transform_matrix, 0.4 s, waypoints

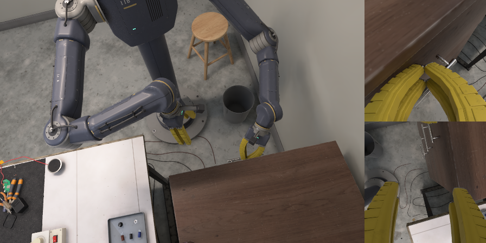R 556 -56 299, 22 19 -96, 82 -57 8, 86. L 725 124 81, 42 -61 -67, -83 -56 0, 0. Camera 863 -124 1118, -39 7 -92, 44 89 -12
right matrix: 0.535 0.815 0.221 0.556 0.797 -0.574 0.188 -0.056 0.280 0.076 -0.957 0.299; gripper: 0.086
left matrix: 0.380 -0.826 0.417 0.725 -0.551 -0.564 -0.615 0.124 0.743 0.003 -0.669 0.081; gripper: 0.000

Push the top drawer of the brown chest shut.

right matrix: 0.535 0.816 0.219 0.556 0.797 -0.574 0.187 -0.057 0.279 0.075 -0.957 0.298
left matrix: 0.381 -0.823 0.422 0.736 -0.550 -0.569 -0.611 0.122 0.743 0.001 -0.669 0.081
